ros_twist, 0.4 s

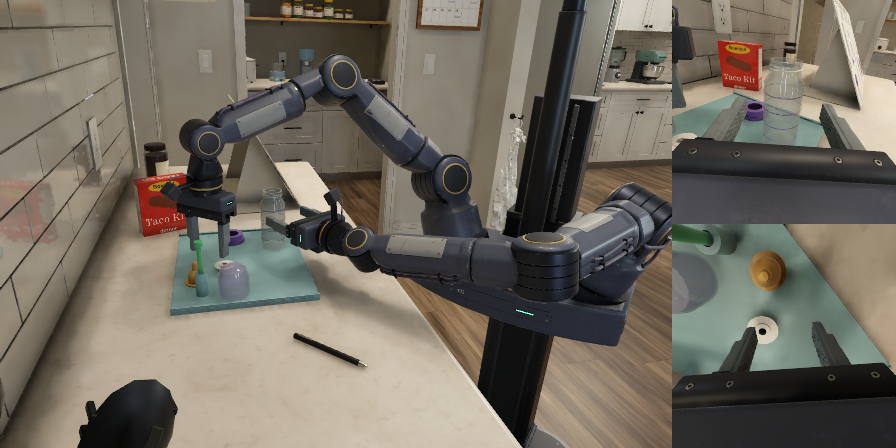R 515 -499 56, 1 -1 -100, 19 -98 1, 62. L 362 -418 99, -18 -98 0, -98 18 0, 84. Base. Camera 1103 220 480, -76 -53 -38, -58 82 3

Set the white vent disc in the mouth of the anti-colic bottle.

right_twist: {linear: {x: -0.028, y: 0.055, z: -0.062}, angular: {x: 0.00, y: 0.01, z: -0.30}}
right_gripper: {position: 0.062}
left_twist: {linear: {x: -0.020, y: -0.134, z: -0.002}, angular: {x: 0.00, y: 0.00, z: 0.00}}
left_gripper: {position: 0.084}
cmd_vel: {linear: {x: 0.000, y: 0.000}, angular: {z: 0.000}}
